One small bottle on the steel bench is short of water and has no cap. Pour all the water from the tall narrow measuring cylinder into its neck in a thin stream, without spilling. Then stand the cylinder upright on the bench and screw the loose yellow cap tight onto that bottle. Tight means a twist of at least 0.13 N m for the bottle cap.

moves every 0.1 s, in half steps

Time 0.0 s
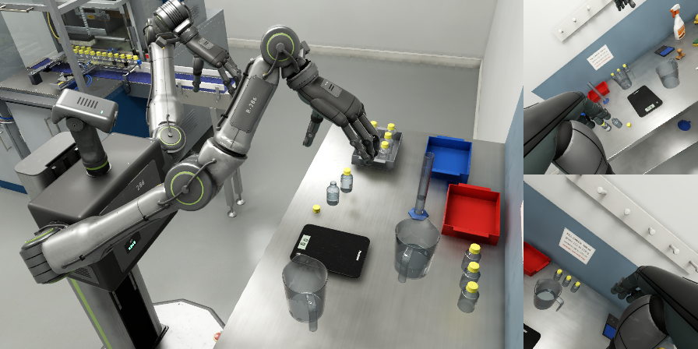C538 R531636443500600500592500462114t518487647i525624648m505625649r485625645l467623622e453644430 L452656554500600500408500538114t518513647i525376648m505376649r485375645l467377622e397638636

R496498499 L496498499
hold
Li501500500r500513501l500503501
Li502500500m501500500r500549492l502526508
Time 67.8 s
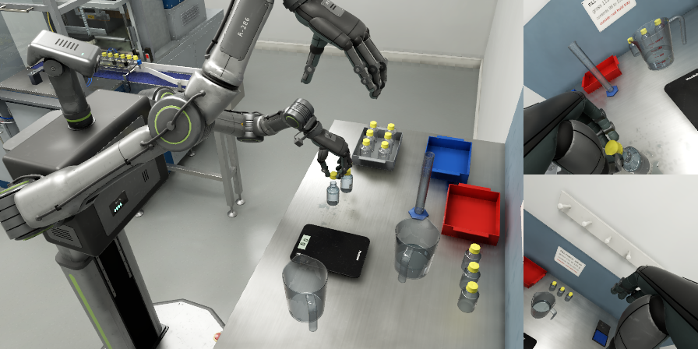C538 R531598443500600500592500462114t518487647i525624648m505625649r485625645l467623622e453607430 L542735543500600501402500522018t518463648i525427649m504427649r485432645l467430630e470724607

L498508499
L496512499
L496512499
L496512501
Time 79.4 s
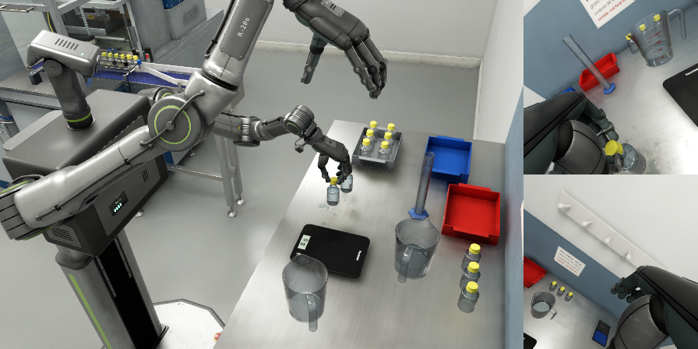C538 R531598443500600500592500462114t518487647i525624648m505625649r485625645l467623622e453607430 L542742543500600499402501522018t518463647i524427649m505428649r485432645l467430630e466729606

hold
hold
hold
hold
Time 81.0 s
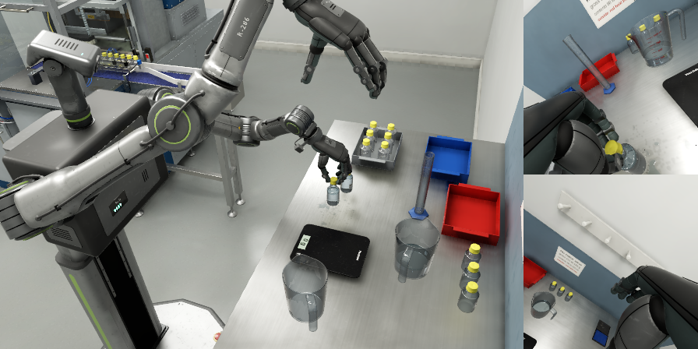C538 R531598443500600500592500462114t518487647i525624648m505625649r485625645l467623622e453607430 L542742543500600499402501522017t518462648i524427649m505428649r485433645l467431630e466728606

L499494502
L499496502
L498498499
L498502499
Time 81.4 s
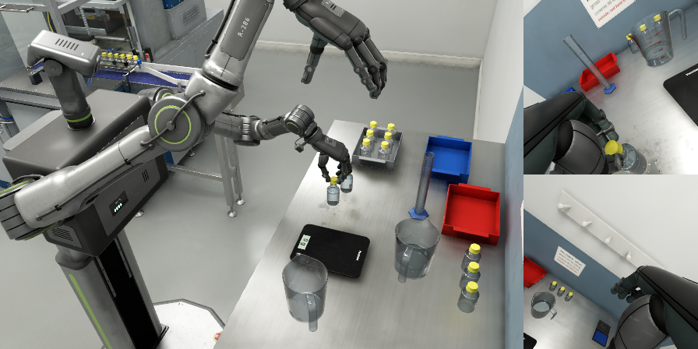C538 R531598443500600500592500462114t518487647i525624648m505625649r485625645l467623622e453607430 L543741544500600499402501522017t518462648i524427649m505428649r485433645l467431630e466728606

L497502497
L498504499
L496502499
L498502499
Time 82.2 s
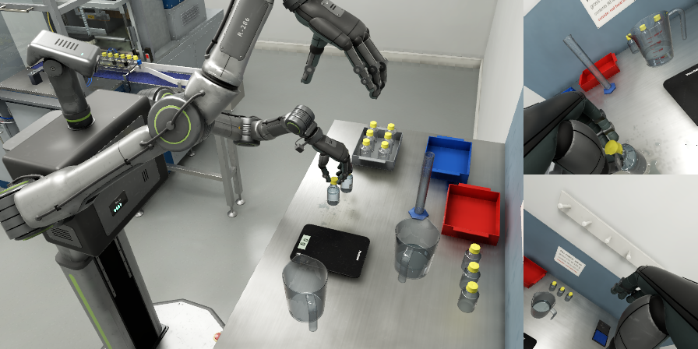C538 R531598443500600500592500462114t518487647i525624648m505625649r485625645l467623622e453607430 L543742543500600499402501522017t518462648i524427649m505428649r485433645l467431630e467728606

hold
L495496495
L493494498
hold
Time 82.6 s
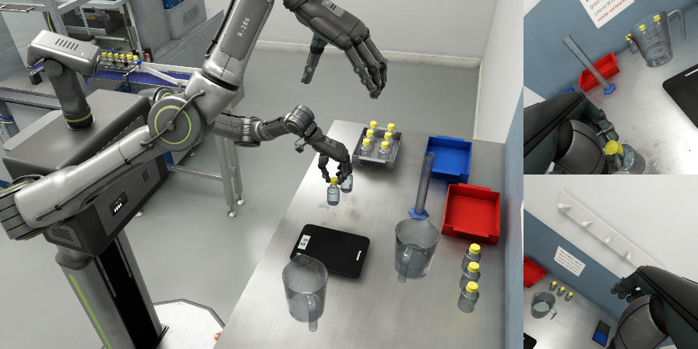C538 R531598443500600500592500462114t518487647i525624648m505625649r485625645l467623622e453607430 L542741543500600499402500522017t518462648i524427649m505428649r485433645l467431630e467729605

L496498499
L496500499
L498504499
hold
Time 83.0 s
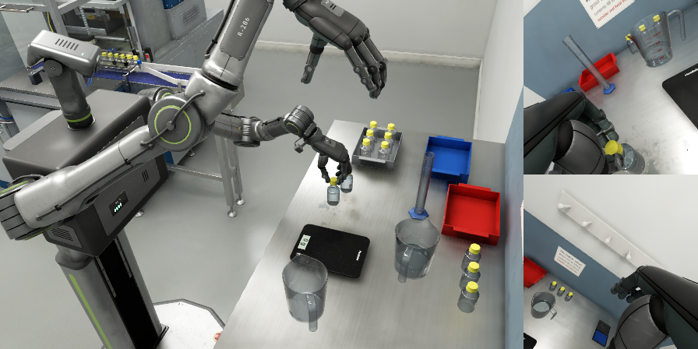C538 R531598443500600500592500462114t518487647i525624648m505625649r485625645l467623622e453607430 L542742543500600499402501522017t518462648i524427649m505428649r485433645l467431630e466729606

L498504499
hold
L496504499
L496504499
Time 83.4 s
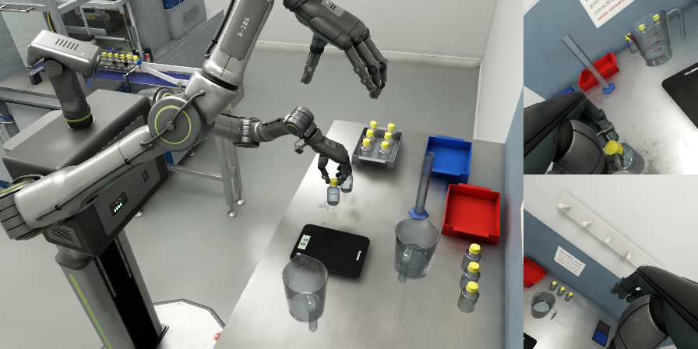C538 R531598443500600500592500462114t518487647i525624648m505625649r485625645l467623622e453607430 L542742543500600499402501522017t518462648i524427649m505428649r485433645l467431630e466729605

L496504499
L498504499
hold
L498504501
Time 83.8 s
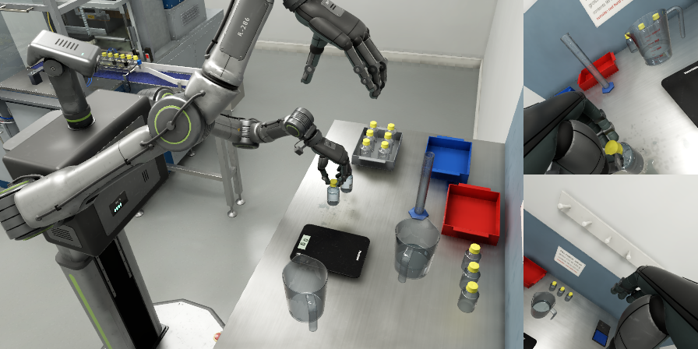C538 R531598443500600500592500462114t518487647i525624648m505625649r485625645l467623622e453607430 L542744543500600499402501522017t518462648i524427649m505428649r485433645l467431630e465730605

hold
L496504499
L498502499
L498504499
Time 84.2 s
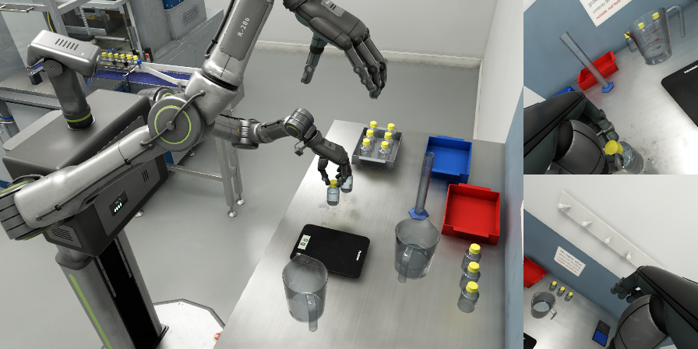C538 R531598443500600500592500462114t518487647i525624648m505625649r485625645l467623622e453607430 L542744543501600499402501522017t518463648i524427649m505428649r485433645l467431630e465731605

L498504499
L498506499
hold
L498504499
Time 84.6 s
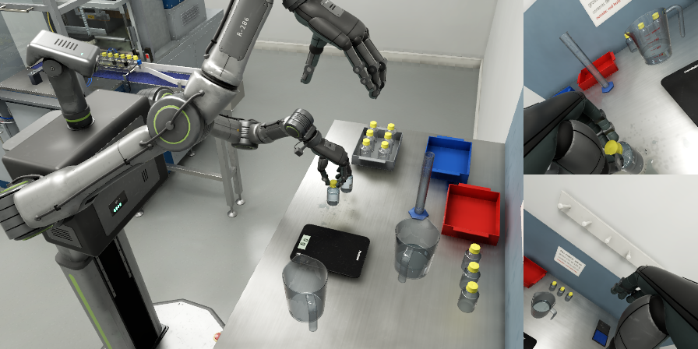C538 R531598443500600500592500462114t518487647i525624648m505625649r485625645l467623622e453607430 L542744543501600499402501522017t518463648i524427649m505428648r485433645l467431630e465731605

hold
L498502501
hold
L498498499
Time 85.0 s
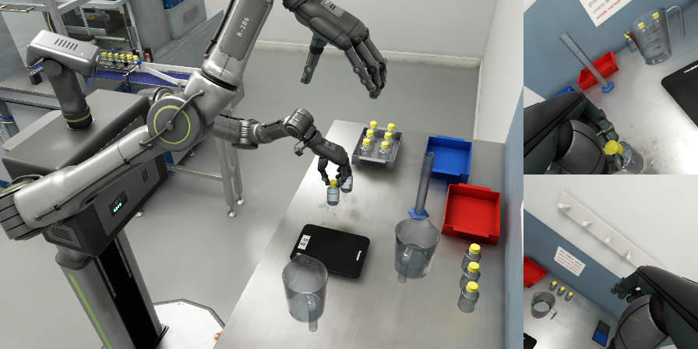C538 R531598443500600500592500462114t518487647i525624648m505625649r485625645l467623622e453607430 L542744543501600499402501522017t518463648i524427649m505428648r485433645l467431630e465731605

hold
hold
hold
hold
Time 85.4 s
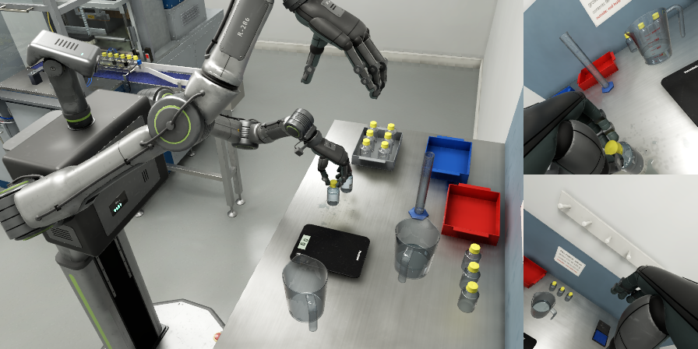C538 R531598443500600500592500462114t518487647i525624648m505625649r485625645l467623622e453607430 L542744543501600499402501522017t518463648i524427649m505428648r485433645l467431630e465731605

hold
hold
hold
hold
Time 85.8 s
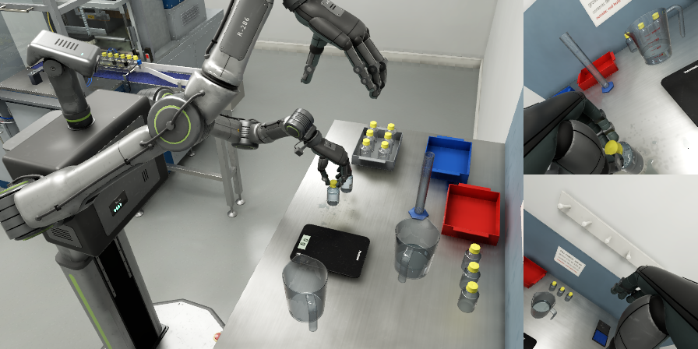C538 R531598443500600500592500462114t518487647i525624648m505625649r485625645l467623622e453607430 L542744543501600499402501522017t518463648i524427649m505428648r485433645l467431630e465731605

hold
hold
hold
Li500510497m500506498
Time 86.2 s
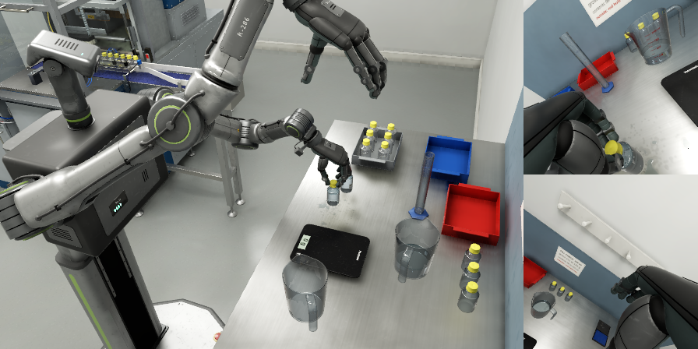C538 R531598443500600500592500462114t518487647i525624648m505625649r485625645l467623622e453607430 L542744543501600499402501522017t518463648i524427649m505428648r485433645l467431630e465731605

hold
hold
hold
hold
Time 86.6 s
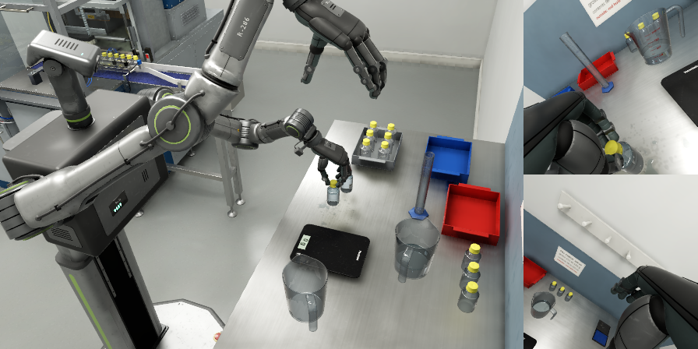C538 R531598443500600500592500462114t518487647i525624648m505625649r485625645l467623622e453607430 L542744543501600499402501522017t518463648i525427649m504428649r485433645l467431630e465731605

hold
hold
hold
hold
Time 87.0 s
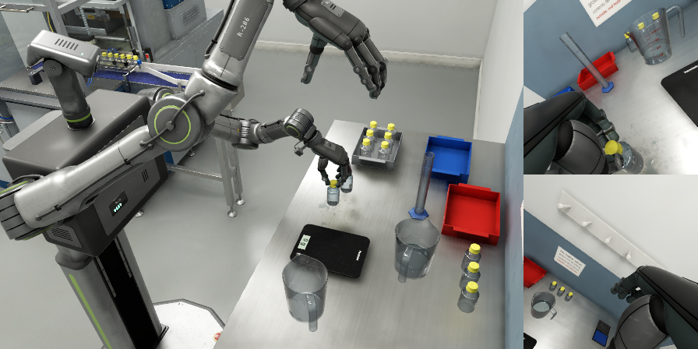C538 R531598443500600500592500462114t518487647i525624648m505625649r485625645l467623622e453607430 L542744543501600499402501522017t518463648i525427649m504428649r485433645l467431630e465731605

hold
hold
hold
hold
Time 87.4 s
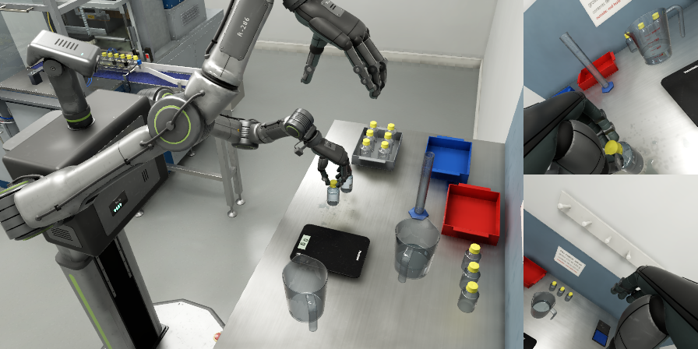C538 R531598443500600500592500462114t518487647i525624648m505625649r485625645l467623622e453607430 L542744543501600499402501522017t518463648i525427649m504428649r485433645l467431630e465731605

hold
hold
hold
hold
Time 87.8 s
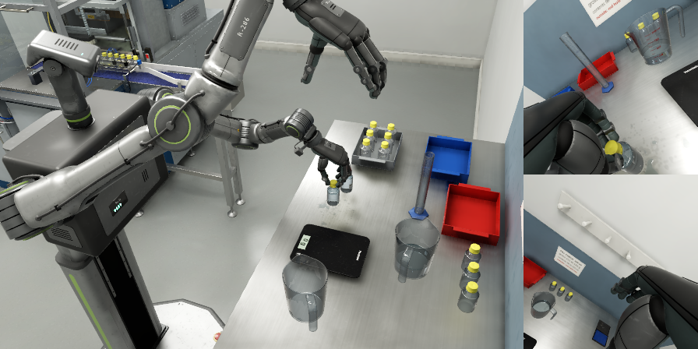C538 R531598443500600500592500462114t518487647i525624648m505625649r485625645l467623622e453607430 L542744543501600499402501522017t518463648i525427649m504428649r485433645l467431630e465731605

hold
L498500499500502500500
L498502499500516500500t502478493i499512496m501507497
L498506499502536501500t502477492i499513496
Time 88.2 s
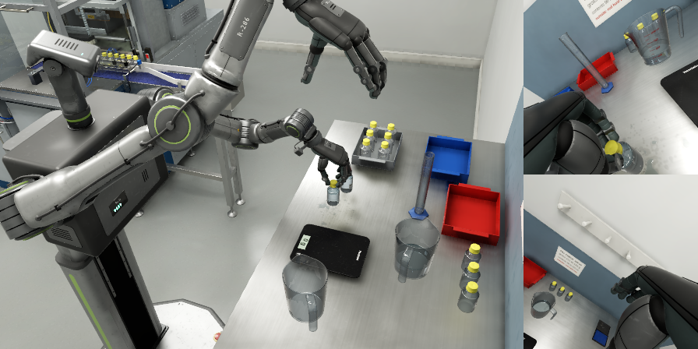C538 R531598443500600500592500462114t518487647i525624648m505625649r485625645l467623622e453607430 L542744543501600499403501524017t518462648i525427649m505428649r485433645l467431630e465730605

L496510501502562501500t502476492i499514495m501508497
L496512501500582500500
L497512503498594501500
L497512503498596501500
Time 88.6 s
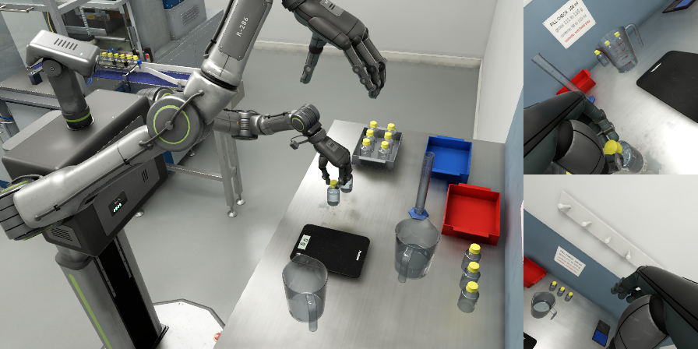C538 R531598443500600500592500462114t518487647i525624648m505625649r485625645l467623622e453607430 L542745543500600501420500560016t518462648i524428649m505428648r485433645l467431630e465724612

L497510503498596501500
L497510503498594501500
L497510503498596501500
L497510503501600502500
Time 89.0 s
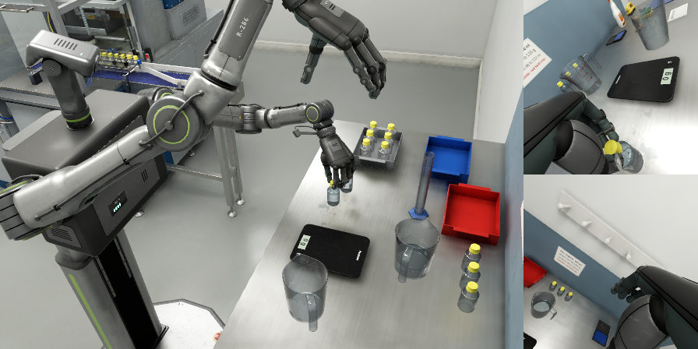C538 R531598443500600500592500462114t518487647i525624648m505625649r485625645l467623622e453607430 L542745543501600500462500593016t518462648i524428649m505428648r485433645l467431630e470719612

L497510503501604502500
L499510502501606502500
L498510501499596502500
L498510501501580502500
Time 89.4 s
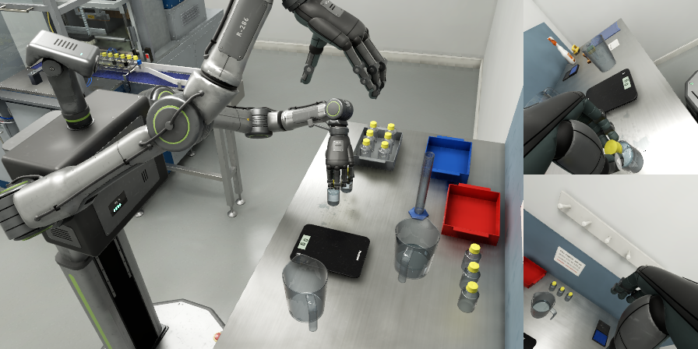C538 R531598443500600500592500462114t518487647i525624648m505625649r485625645l467623622e453607430 L542745544501600500518500598016t518462648i524428649m505428648r485433645l467431630e480718602

L496510501501554502500
L496510499500530500500
hold
hold
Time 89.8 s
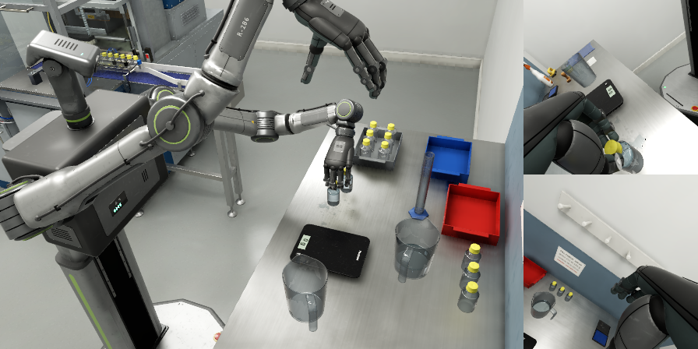C538 R531598443500600500592500462114t518487647i525624648m505625649r485625645l467623622e453607431 L542745544500600499541501591016t518462648i524428649m505428648r485433645l467431630e484717596

hold
hold
hold
hold
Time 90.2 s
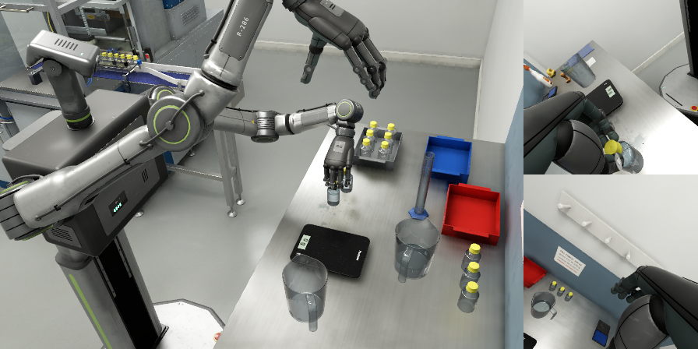C538 R531598443500600500592500462114t518487647i525624648m505625649r485625645l467623622e453607430 L542745544501600499541500591016t518462648i524428649m505428648r485433645l467431630e484717596

hold
hold
hold
hold
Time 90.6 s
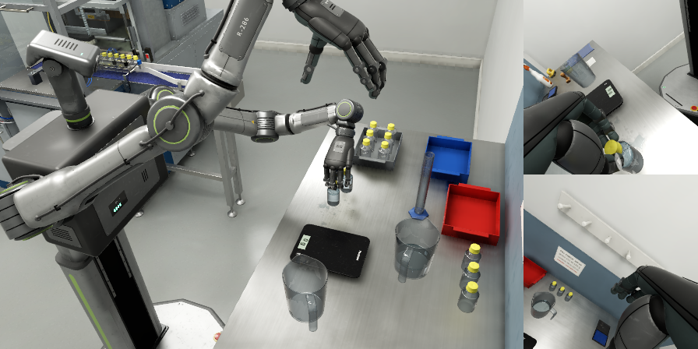C538 R531598443500600500592500462114t518487647i525624648m505625649r485625645l467623622e453607430 L542745544500600499541500591016t518462648i524428649m505428648r485433645l467431630e484717595

hold
hold
hold
hold
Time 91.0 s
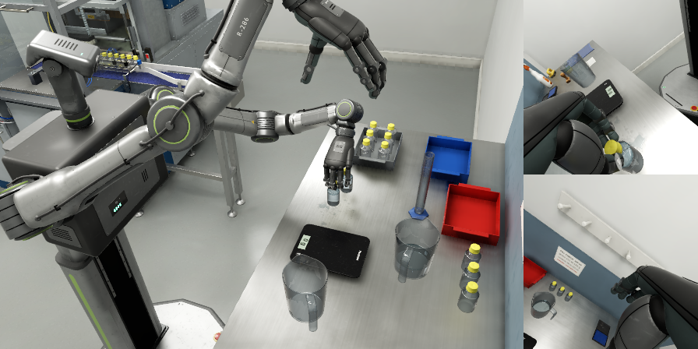C538 R531598443500600500592500462114t518487647i525624648m505625649r485625645l467623622e453607430 L542745544500600499541500591016t518462648i524428649m505428648r485433645l467431630e484717595

hold
hold
hold
hold
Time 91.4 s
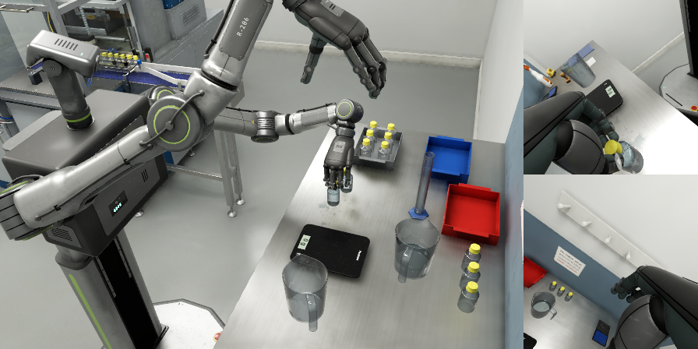C538 R531598443500600500592500462114t518487647i525624648m505625649r485625645l467623622e453607430 L542745544500600499541500591016t518462648i524428649m505428648r485433645l467431630e484717595

hold
hold
hold
hold
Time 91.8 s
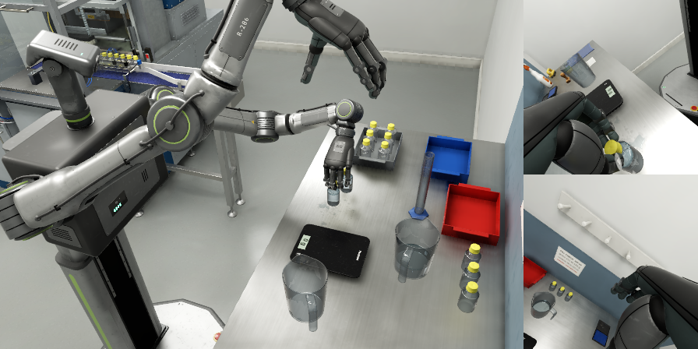C538 R531598443500600500592500462114t518487647i525624648m505625649r485625645l467623622e453607430 L542745544500600499541500591016t518462648i524428649m505428648r485433645l467431630e484717595

hold
hold
hold
hold
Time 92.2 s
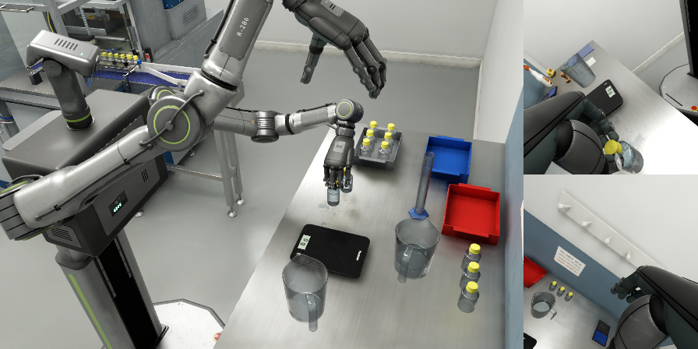C538 R531598443500600500592500462114t518487647i525624648m505625649r485625645l467623622e453607430 L542745544500600499541500591016t518462648i524428649m505428648r485433645l467431630e484717595

hold
hold
Lt500476492i500513496m500507498
hold
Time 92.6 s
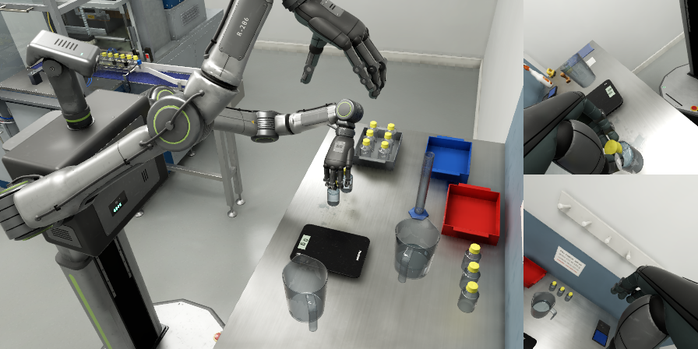C538 R531598443500600500592500462114t518487647i525624648m505625649r485625645l467623622e453607430 L542745544500600499541500591016t518462648i525428649m505428648r485433645l467431630e484717595

hold
hold
hold
hold
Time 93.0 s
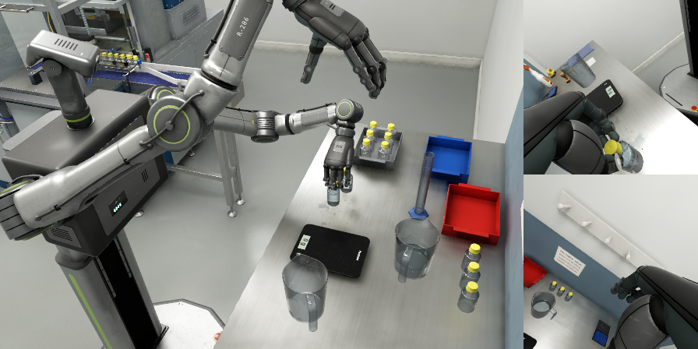C538 R531598443500600500592500462114t518487647i525624648m505625649r485625645l467623622e453607430 L542745544500600499541500591016t518462648i526428649m504428648r485433645l467431630e484717595

hold
hold
hold
hold
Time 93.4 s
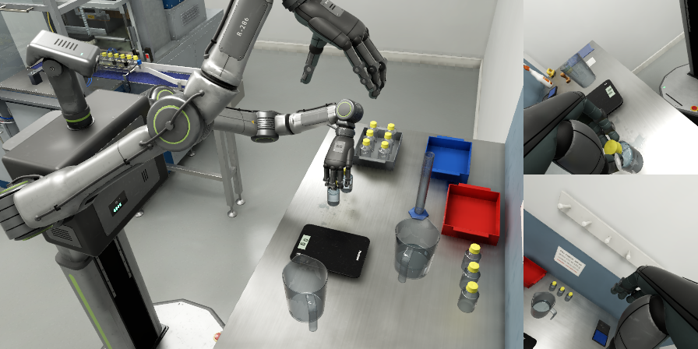C538 R531598443500600500592500462114t518487647i525624648m505625649r485625645l467623622e453607430 L542745544500600499541501591016t518462648i526428649m504428648r485433645l467431630e484717595

hold
hold
hold
hold
